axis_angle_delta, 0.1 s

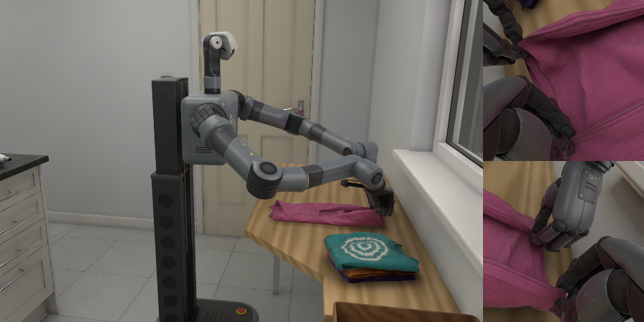R 671 -121 66, 20 7 -98, 46 88 15, 0, tips 17 47 119, 25 59 124, 6 57 124, -13 53 121. L 669 22 33, 14 28 -95, -22 94 25, 0, tips 18 -45 121, 25 -59 124, 6 -56 124, -13 -52 121. Base. Camera 377 -1522 614, -14 96 -26, 99 14 0

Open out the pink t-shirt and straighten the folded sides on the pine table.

right position: 0.0 0.0 0.0; rotation: 0.98 0.18 -0.05 0.1; thumb: 0.5 2.6 -1.5; index: -0.2 -2.2 -1.0; middle: 0.0 -1.1 -0.5; ring: 0.0 0.0 0.0
left position: 0.0 -0.1 -0.1; rotation: 0.85 -0.52 0.11 0.3; thumb: 0.5 -3.0 -1.7; index: -0.2 2.2 -1.0; middle: 0.0 1.0 -0.5; ring: 0.0 0.0 0.0
base: 0.0 0.0 0.0
